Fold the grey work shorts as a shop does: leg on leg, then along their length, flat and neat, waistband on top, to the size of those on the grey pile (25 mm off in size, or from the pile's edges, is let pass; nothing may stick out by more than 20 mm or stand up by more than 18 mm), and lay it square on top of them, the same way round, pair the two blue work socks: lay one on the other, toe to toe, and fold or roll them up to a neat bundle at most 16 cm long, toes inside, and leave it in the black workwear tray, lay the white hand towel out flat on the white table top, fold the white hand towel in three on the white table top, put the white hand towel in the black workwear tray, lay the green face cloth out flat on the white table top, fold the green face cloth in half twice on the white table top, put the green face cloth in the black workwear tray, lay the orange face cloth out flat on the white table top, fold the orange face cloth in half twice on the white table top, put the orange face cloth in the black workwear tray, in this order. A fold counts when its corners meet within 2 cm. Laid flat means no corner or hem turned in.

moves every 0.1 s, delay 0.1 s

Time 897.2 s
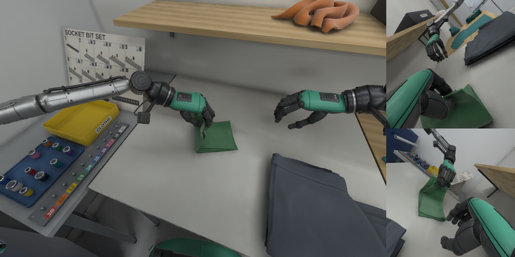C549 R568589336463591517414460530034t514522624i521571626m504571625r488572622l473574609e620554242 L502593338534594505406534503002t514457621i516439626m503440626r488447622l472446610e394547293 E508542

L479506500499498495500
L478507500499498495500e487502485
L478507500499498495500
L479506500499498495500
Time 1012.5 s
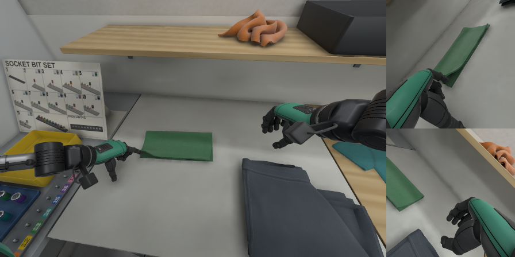C545 R549577323497598517479483596033t515523625i521570625m504571625r487571622l473572610e620555239 L439616327508599511442514420072t515512623i516394624m506457574r490460566l478461560e372523254 E508538

L501497489
L502495489
L502494489
L502492490
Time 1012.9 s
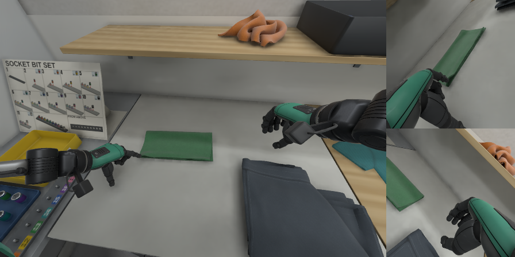C545 R549577323497598517479483596033t515523625i521570625m504571625r487571622l473572610e620555239 L439615322509599511442514420072t515512623i516394624m506457574r490460566l478461560e372520251 E508538

L503487496499503500500
L504482503497507500500
L506480507496508500500
L508479508497508500500
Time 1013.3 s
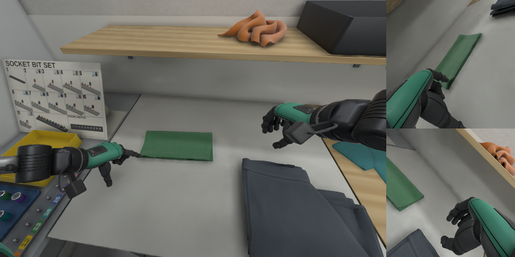C545 R549577323497598517479483596033t515523625i521570625m504571625r487571622l473572610e620555240 L440609321509599509439513422072t515512623i516394624m506457574r490460566l478461560e374511252 E508538

L508479508497508499500
L507481506497507499500
L504488504498504499500
hold
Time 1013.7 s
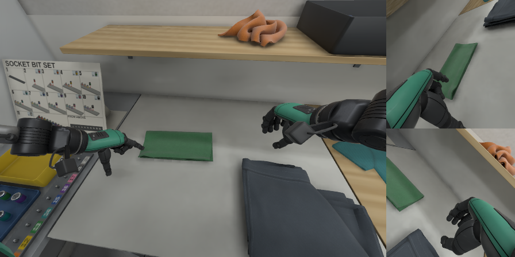C545 R549577323497598517479483596033t515523625i521570625m504571625r487571622l473572610e620555239 L444601323510599504430509429072t515512623i516394624m506457574r490460566l478461560e386493262 E508538

hold
L499500500500500500500
hold
hold
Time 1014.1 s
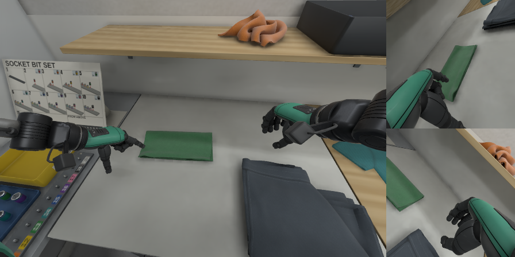C545 R549577323497598517479483596033t515523625i521570625m504571625r487571622l473572610e620555239 L444599324511599503429509430072t515512623i516394624m506457574r490460566l478461560e389491263 E508538

hold
hold
hold
hold
hold
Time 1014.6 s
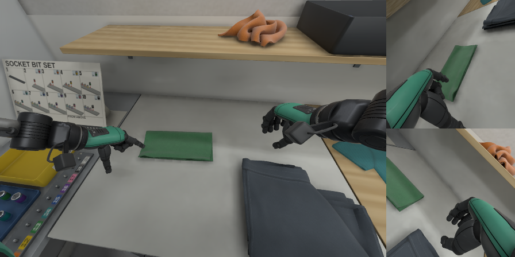C545 R549577323497598517479483596033t515523625i521570625m504571625r487571622l473572610e620555239 L444599324510599503429509430072t515512623i516394624m506457574r490460566l478461560e389491263 E508538

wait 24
Li501500500m499499509r500501503l501500500
Li503500500m499491529r500502520l502504510
Li505500501m498464547r497475549l500493535
Lm499442540r496444551l495462547
Lm499448521r497434532l490435531
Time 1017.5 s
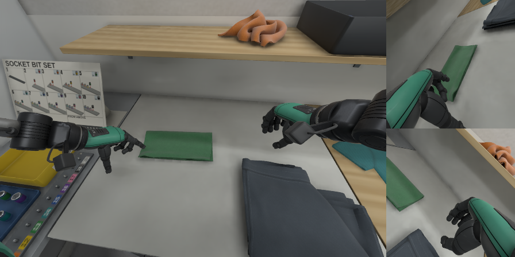C545 R549577323497598517479483596033t515523625i521570625m504571625r487571622l473572610e620555239 L444599324510599503429509430081t515512623i519394624m505438615r489453603l480462584e389491263 E508538

Li501500500r500461508l494447510
Lm500489499r501484498l498471495
Lr501493499l500489495
Ll500493497
